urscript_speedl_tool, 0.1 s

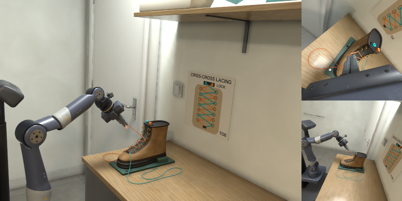R -106 431 1403, 62 70 35, 76 -65 -6, 1. Base. Camera 642, 1 21 98, 100 -6 0

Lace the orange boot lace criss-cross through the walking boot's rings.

speedl(in_tool([-0.059, 0.030, 0.031, -0.37, 0.67, -0.99]), a=5)
rq_move(255)
set_base([0.000, 0.000, 0.00])
